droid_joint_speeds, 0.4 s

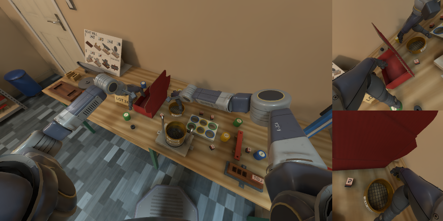R joints 11 76 -112 54 65 -32 42, 642 -19 76, 0 0 -100, 93 38 0, 96, tips 15 -26 115, 21 120 115, 4 120 117, -13 120 113, -28 117 92. L joints 53 59 -77 88 55 -63 4, 568 209 173, 0 0 -100, -91 42 0, 96, tips 15 12 123, 23 -106 124, 6 -106 125, -10 -40 66, -21 -39 60. Torso joints 638. Base. Camera 109 7 711, 60 5 -80, 8 -100 0

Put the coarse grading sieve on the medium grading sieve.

[-0.01, -0.03, 0.00, -0.04, 0.00, 0.03, -0.02, 0.00, 0.000, 0.006, 0.002, 0.000, 0.000, 0.000, 0.000, 0.000, 0.000, 0.000, -0.004, 0.004, 0.000, -0.004, 0.004, 0.00, 0.00, 0.00, 0.00, 0.00, 0.00, 0.00, 0.00, 0.000, 0.000, 0.000, 0.000, 0.000, 0.000, 0.000, 0.000, 0.000, 0.000, 0.000, 0.000, 0.000, 0.000, 0.000, 0.000, 0.000, 0.000, 0.000]
